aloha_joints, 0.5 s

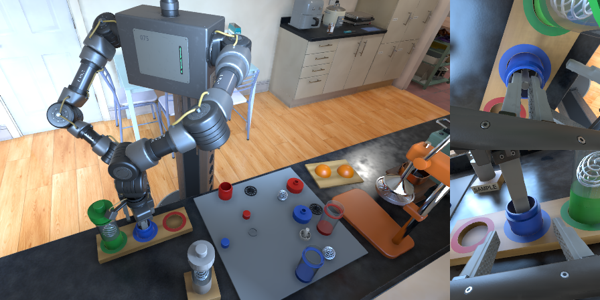R joints 48 15 -112 89 33 -31 -125, 513 84 56, 66 67 -35, 71 -70 0, 74. L joints 83 11 -112 77 -66 -1 120, 551 123 71, 0 0 -100, -59 -81 0, 11. Torso joints 934. Base. Camera 945 514 835, -73 -22 -65, -34 94 5
[1.453, 0.196, -1.959, 1.343, -1.146, -0.023, 2.101, 0.10, 0.846, 0.255, -1.951, 1.555, 0.584, -0.545, -2.176, 0.67, 0.934, 0.000, 0.000, 0.000]

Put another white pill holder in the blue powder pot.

[1.434, 0.190, -1.963, 1.319, -1.137, -0.027, 2.092, 0.08, 0.846, 0.255, -1.951, 1.555, 0.584, -0.545, -2.176, 0.67, 0.934, 0.000, 0.000, 0.000]
